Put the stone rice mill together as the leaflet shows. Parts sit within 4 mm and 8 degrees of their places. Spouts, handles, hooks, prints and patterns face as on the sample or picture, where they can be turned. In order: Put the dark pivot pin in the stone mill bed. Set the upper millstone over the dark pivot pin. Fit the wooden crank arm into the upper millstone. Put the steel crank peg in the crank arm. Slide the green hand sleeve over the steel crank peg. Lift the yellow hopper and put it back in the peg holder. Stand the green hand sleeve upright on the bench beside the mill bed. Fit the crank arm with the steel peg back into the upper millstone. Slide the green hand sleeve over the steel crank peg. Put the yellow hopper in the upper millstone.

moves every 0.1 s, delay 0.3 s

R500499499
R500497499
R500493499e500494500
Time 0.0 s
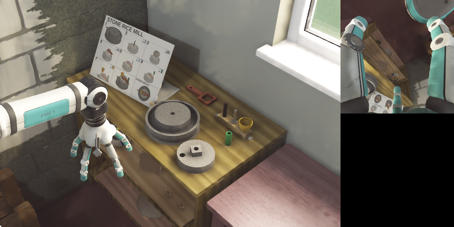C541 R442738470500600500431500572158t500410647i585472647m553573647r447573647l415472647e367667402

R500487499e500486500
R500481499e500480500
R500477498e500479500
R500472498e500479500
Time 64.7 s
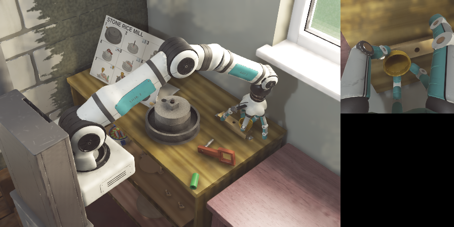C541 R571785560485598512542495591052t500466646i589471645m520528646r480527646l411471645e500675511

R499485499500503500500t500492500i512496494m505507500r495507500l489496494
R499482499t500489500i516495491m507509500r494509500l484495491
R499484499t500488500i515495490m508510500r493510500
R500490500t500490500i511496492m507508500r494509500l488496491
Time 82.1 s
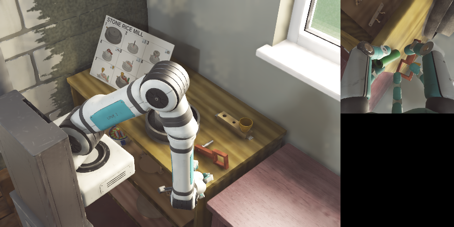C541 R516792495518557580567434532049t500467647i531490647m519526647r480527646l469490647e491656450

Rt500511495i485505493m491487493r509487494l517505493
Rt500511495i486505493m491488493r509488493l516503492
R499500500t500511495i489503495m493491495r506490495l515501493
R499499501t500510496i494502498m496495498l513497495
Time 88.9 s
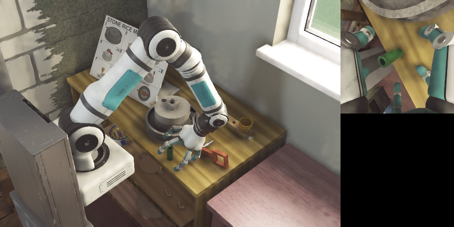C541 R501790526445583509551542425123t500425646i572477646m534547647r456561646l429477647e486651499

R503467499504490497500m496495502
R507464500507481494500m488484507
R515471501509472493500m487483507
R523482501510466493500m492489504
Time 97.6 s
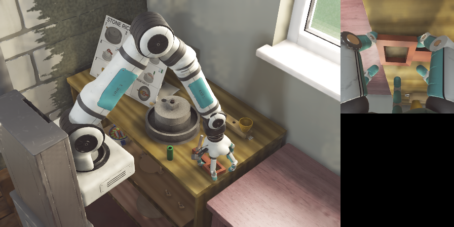C541 R540796515514599505530491595095t500436646i555487646m530542646r470542647l452484646e483646494

Rt500503500m500501500l499500500
Ri497498500
Rt500501500i499499500m501500500r501500500l499500500
Rt500499500i500500501m501500500
Ri501500501r500501500
Rt500499500i501499501m501501500r499501500l499499500
Ri502499500m501502500r498502500l498499500
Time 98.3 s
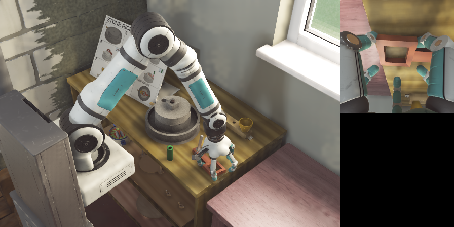C541 R540796515514599505530491595096t500435646i555487645m531542646r470542647l451484646e483646494

Rt500497500i504498500m502503500r498503500l496499500
Rt500494500i510495501m505507500r495507500l492497500
Rt500490500i515492501m509512500r491512500l486495500
R499500499i518489501m509512500r491512500l485495500
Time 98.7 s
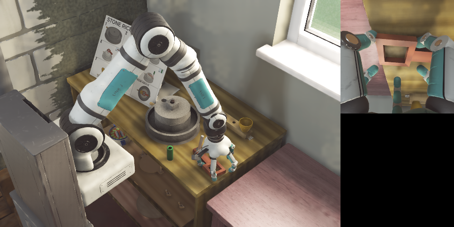C541 R540796515514599505530491595099t500433646i555487645m532543646r469543647l450484646e483646494

R498501499t500497500i519488500
Rt500502500i518489499
Rt500503500i515491498m501502500
Rt500503500i513493498r499501500
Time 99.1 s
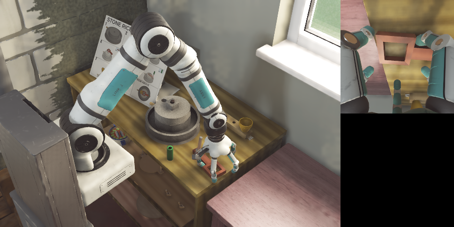C541 R540796515514599505530491595122t500424646i560483646m539553647r461553647l438480647e483646494

Rt500503500
Rt500503500i507496499
Ri505497499
R498502498i502499500
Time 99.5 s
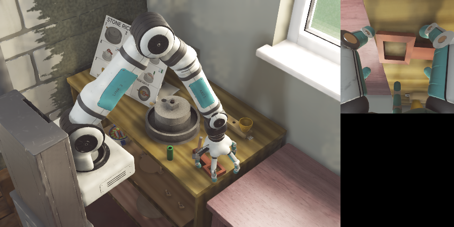C541 R540796515513599505530491595127t500427646i572475646m542557647r459557647l433478646e483646494

R498500499i500500501
R498493499i498501501
R499486499500499498500i497502501
R499485497499494499500i494504500
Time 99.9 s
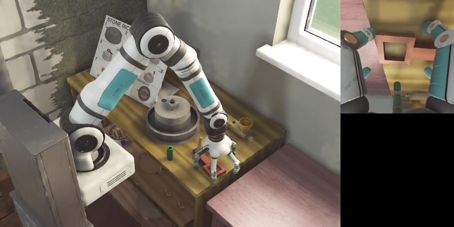C541 R540796515513599505530491595126t500429646i575474646m542557647r458557647l433478646e483646494

R498490496498488501500i494503500
R498495495497482502500i495502500
R498497495496478502500
R497498494496476503500
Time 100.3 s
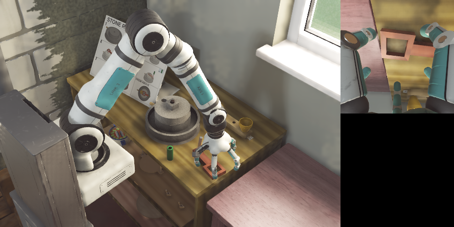C541 R539791514513599505521492597126t500429646i570477646m542557647r458557647l433478646e479643492

R497499494496476503500
R497499494497476503500
R497499495497476504500
R496499495497476504500
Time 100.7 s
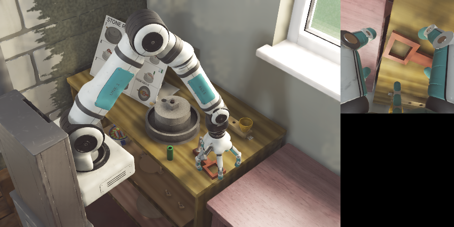C541 R538790512507600503486498599126t500429646i568477646m542557647r458557647l433478646e480643492

R495500497498477503500
R494501502499485502500
R493501505500493501500
R495500504500497501500
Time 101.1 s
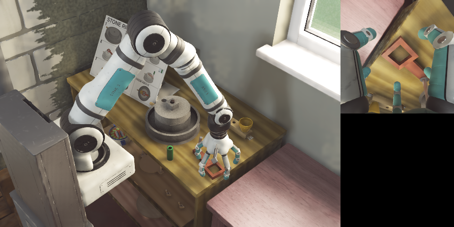C541 R537790510502600501455500590126t500429646i568478646m542557647r458557647l433478646e481644491

hold
hold
hold
R500505498499501499500t500503500i496502500m498497500r502498500l504501500
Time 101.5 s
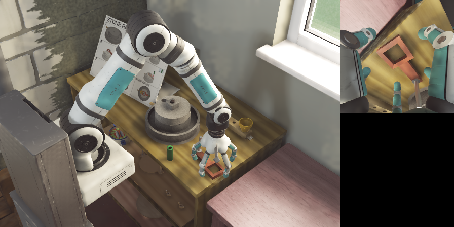C541 R535791512500600500446500584126t500429646i568478646m542557647r458557647l433478646e480644492

R500511498t500506500i493503500m496495500r504495500l507503500
R500514499499501499500t500509500i490504500m494492500r506492500l510504500
R500513499t500510500i489504500m493491500r506491500l511504500
R499510499i489504500m493491500r507491500l511503500
R500505499t500505500i489503500m493491500r507491500l511503500
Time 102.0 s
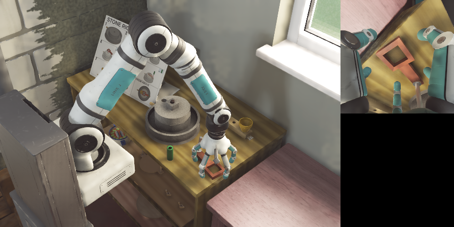C541 R535794511501600499447501584118t500433646i563480646m539554647r461554647l438480646e483646494

Rt500505500i489503500m493491500r507490500l511503500
R499500499t500506500i489503500m493490500r507490500l511504500
Rt500508500i489504500m493490500r507490500l511504500
Rt500510500i489504500m493490500r507490500l511504500
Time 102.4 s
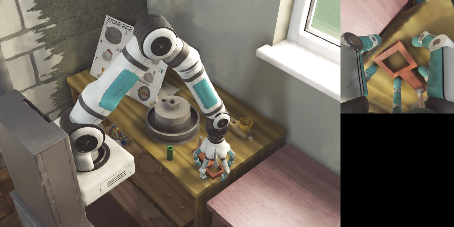C541 R535798511501600499447502585094t500442646i550484646m532544647r469544647l450484646e485648494

Rt500511500i490503500m494491500r506491500l509503500
Rt500511500i499500500m497496500r503495500l501500500
Rt500511501i501500500m501501500r500500499l499500500
Rt500511497i482506493m490485493r511485493l518506493
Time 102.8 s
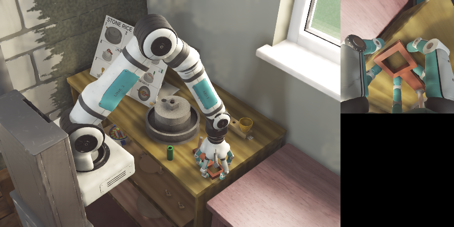C541 R535798511501600499447502585069t500452646i538488647m524533647r476533647l462488647e485648494

Rt500522491i465511483m480471483r521471483l535511483
Rt500531484i455514472m473460471r526460471l545514472
Rm476463474r523463474
Rt500532484i457513473l543513473
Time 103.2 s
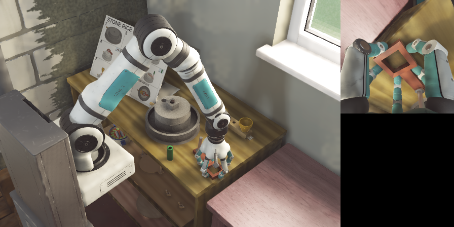C541 R535798511501600499447502585062t500458647i537489646m521531646r480531646l463489646e485648494

Rm478465475
Rr522464475l543512473
R500498500
R499495500
R499491500
R499487499
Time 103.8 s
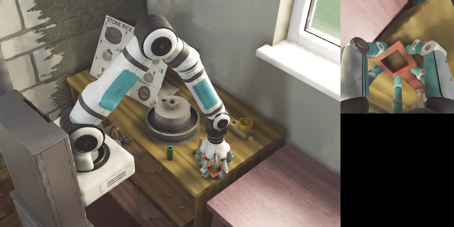C541 R535798511501600499447502585059t500457646i536489646m519529646r481529646l464489646e485648494

R499478500500506500500i457511474m479464475r521464475
R498466503501515500500
R496460506501524500500
R494463508501532500500
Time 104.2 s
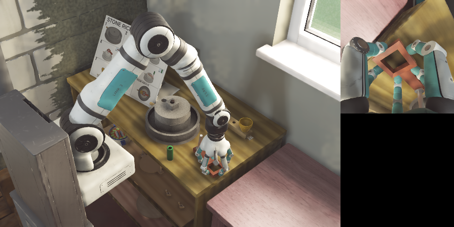C541 R535792511501600498450502587059t500457646i536490646m519529646r481529646l464489646e481645493

R492468511501537500500
R490471515501539500500m480464475r520464475l543511473
R488474519501539501500
R486478521501539501500
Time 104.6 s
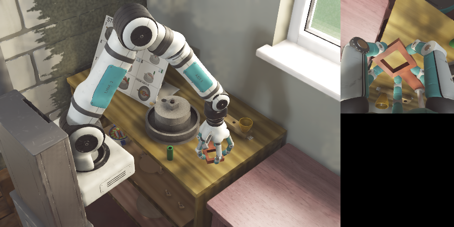C541 R533776515501600499493501600059t500457646i536489646m520529646r481529646l464489646e470637491

R485482523501538500500
R484485525501538500500
R483488527501539500500m480464476r519464475
R482492527501539500500
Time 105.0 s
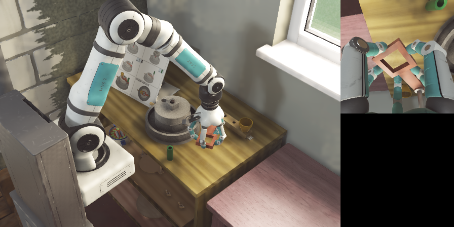C541 R528768523500600499543501590059t500457646i536489646m520529646r481529646l464489646e463634491

R482494527501538500500
R482495527501538500500
R482495528501539500500i457511473m481465476r518464476
R482495528501539500500
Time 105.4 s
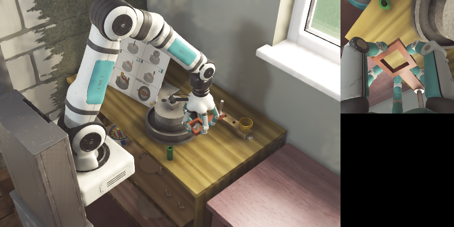C541 R521764536500600499586500551059t500457646i536489646m519529646r481529646l464489646e458633493

R482495527501539500500
R482496527501539500500
R482496528501539500500m482465477l544512472
R482496528500538500500
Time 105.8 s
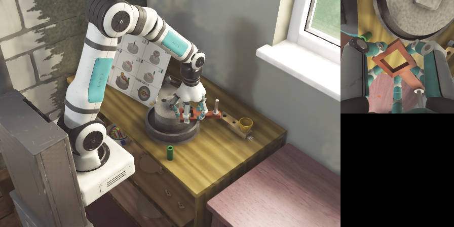C541 R512762550500600499599500487059t500457646i536489646m519529646r480528646l464489646e455633498

R481495529500535500500
R479495532501530500500
R482498528501520500500
R488505517500509500500i456511473m483465477r517464477
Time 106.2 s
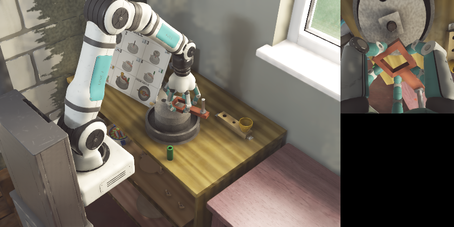C541 R504760563499600499577500436059t500457646i536489646m519529646r480528646l464489646e453634503

R495506508
R498503501
hold
R500498498
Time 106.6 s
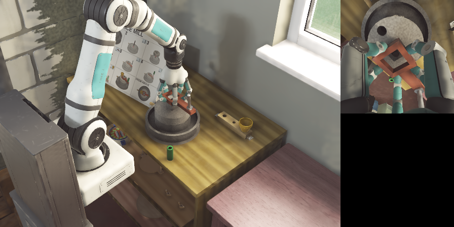C541 R498762573499600500564500423059t500456646i536489646m519529646r480528646l464489646e453635507

hold
R501501499i456510473m484465478r516464478
R501505499
R501507499499501499500
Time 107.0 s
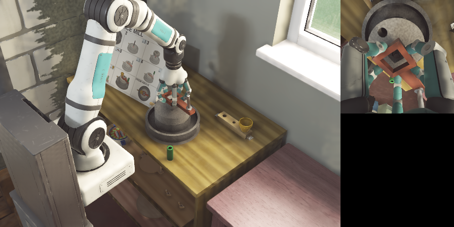C541 R498762572499600500564500423059t500456646i536489646m520529646r480528646l464489646e453635507

R501507498
R500506498
R500506498
R500505499
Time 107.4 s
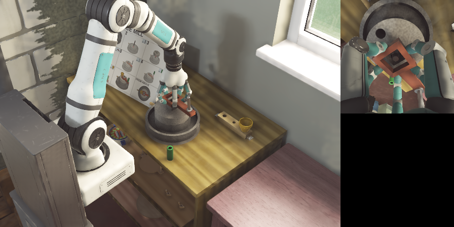C541 R499765573500600499563499423059t500456646i536489646m520528646r481528646l464489646e454636509

R500505499
R500505499500499500500m485465479r514464478
R500507498
R500507498
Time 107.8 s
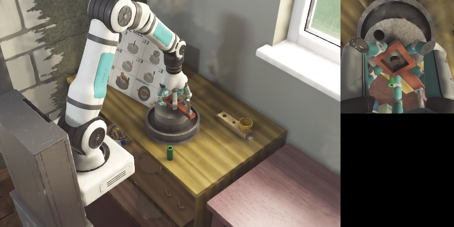C541 R499768573500600499563499422059t500456646i536489646m520528646r481528646l464489646e455637510

R500507498
R500504499
hold
hold
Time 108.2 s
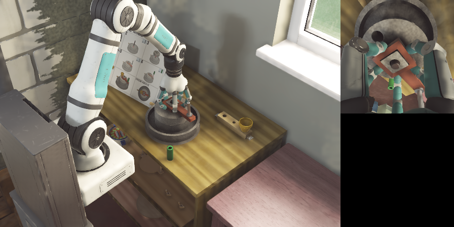C541 R499772572500600499564500423059t500456646i536489646m520528646r480528646l464489646e456639512

R500500498500499500500t500526490i465509482m486475486r514473485l535509482
Rt500509498i487503496m496490497r504490497l513503496
R500500499t500499500i500500501m500500501r500500501l500500501
Rm501500500r499500500
Ri500500499l500500499
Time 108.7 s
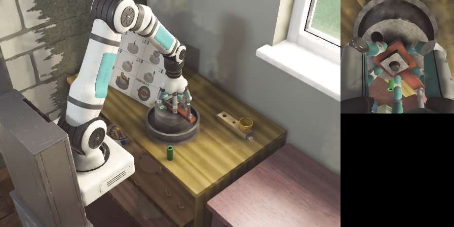C541 R499772572499600500564500424059t500456646i536489646m520529646r480528646l464489646e456639512

Rt500500499i500500499m500500499r500500499l500500499
Rt500498499i502499499m502501499r499502499l498499499
Rt500493500i508497500m506507500r495507500l492497500
Rt500488501i514494501m512514500r489514500l486495500
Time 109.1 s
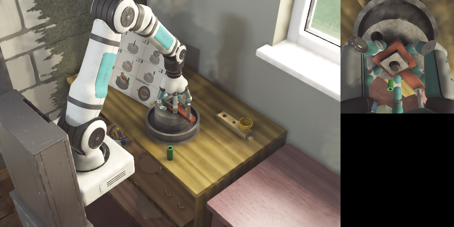C541 R499772573500600500565500424064t500454646i538488646m521530646r479530647l462488647e456639513

Rt500488501i519493500m512515500r489514500l481493500
Rt500489500i522492499m513517499r490513500l481493499
Rt500490500i523492499m508511500r493510500l488496500
Ri519494498m505507500r494508500
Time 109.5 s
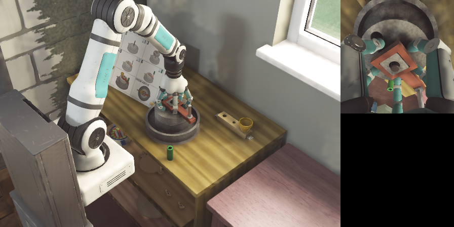C541 R499772573500600499565500424085t500444646i546485646m528539646r472539646l453485646e456639512

Rt500497501i507498500m501502501r495508501l499500501
Rt500501500i495502501r496506500
Rt500502500i491503502r497504500l501500500
Rt500503500i492503501r500499500
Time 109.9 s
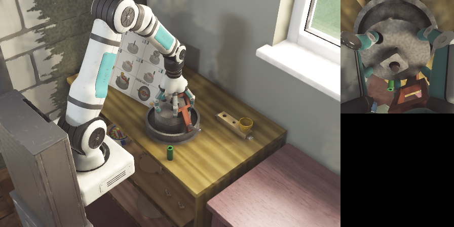C541 R499772573500600499564500424113t500433646i570477645m538552646r463550646l438480646e456639513

Ri494502501r502498500
R499499498t500501500i494502501r502497500
R499497499
R500495499i495502500
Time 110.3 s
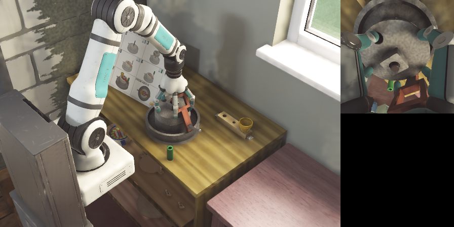C541 R499772573500600499565500424114t500436647i565479646m538552647r461554647l439480646e456639512

R501491499i499501500
R500488499i501500500
R500488499
R500490499
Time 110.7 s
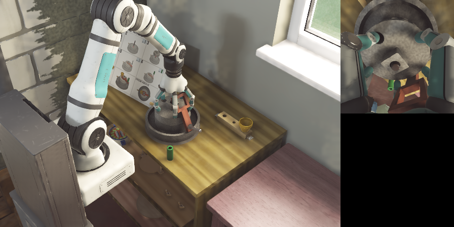C541 R499771573500600499565500424112t500436647i560481647m538552647r462552647l439480646e456638512

hold
hold
R500499498
hold
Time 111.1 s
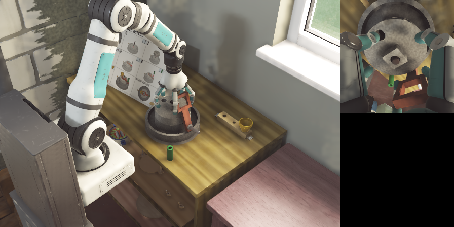C541 R499766573500600499565500424112t500436647i560481647m538552647r462552647l439480646e454637510

hold
hold
hold
hold
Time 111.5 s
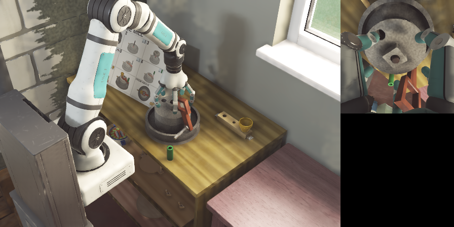C541 R499766572500600499565500424112t500436647i560481647m538552647r462552647l439480646e454637510

hold
R502498496501500499500t500503500i497501500m498497500r502497500l504501500
R503497494502499499500t500506500i494502500m496495500r504494500l507503500
R504496493502499498500t500509500i491503500m494492500r506492500l510503500
R504496493502499498500t500509500i496501500m497496500r503496500l505502500
R503497494t500504500i495501500m497496500r503496500l505502500
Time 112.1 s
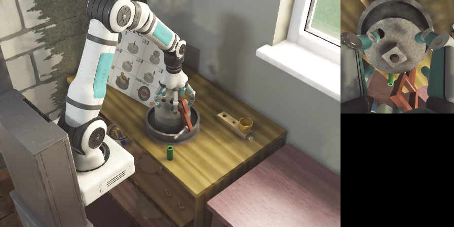C541 R499766571501600501565500424107t500439647i558481647m536550647r464550647l442481646e454636508

R503497495501499499500i498500500r501499500l502501500
R502498497t500507499i488504498m493490499r508490499l512504499
Rt500516497i478507495m486481495r514481495l522507495
Rt500521495i472509492m483477492r518476492l527509492
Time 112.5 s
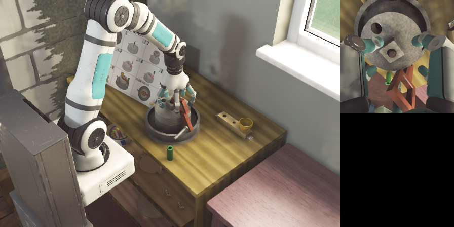C541 R501765569503600503566500425093t500446647i552483647m532544647r467544647l449483646e453635506

Rt500495501i507498501m504506501r496506501l492497501
hold
R500499498
hold
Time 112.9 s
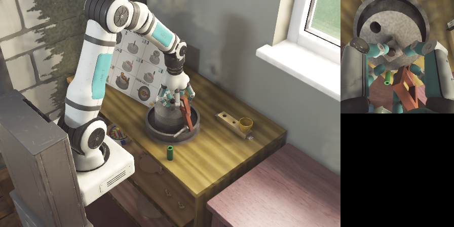C541 R501765569503600503566500425053t500462644i531490642m519527642r481526642l469490642e453635506

hold
hold
R501496495501500499500t500501500i500500501m500499500r500499500l500500501
R502493491502500498500t500504500i496501500m498497500r503497500l504501500
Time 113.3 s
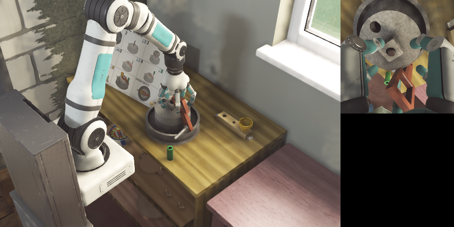C541 R501765569503600503566500425087t500449647i549484646m530542646r470542646l451484646e453635506

R503494488503499498500t500508500i493502500m496494500r505494500l507503500
R503496489502499498500t500510500i490503500m494492500r506492500l510503500
R503499490502499497500t500511500i489504500m493491500r507491500l511504500
R502502490502499497500t500511500i489504500m493490500r507490500l511504500
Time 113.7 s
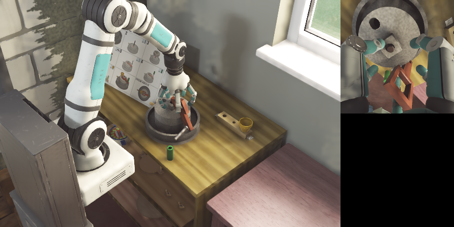C541 R502763566505600505567500425081t500452647i546485646m529540646r471539647l453485646e451633503

R502504490502499498500t500511500i489504500m493490500r507490500l511504500
R502504492t500511500i489504500m493490500r507490500l511504500
R502504494501499499500t500511500i489504500m493491500r507490500l512504500
R502503496t500511500i488504500m493491500r507490500l512504500
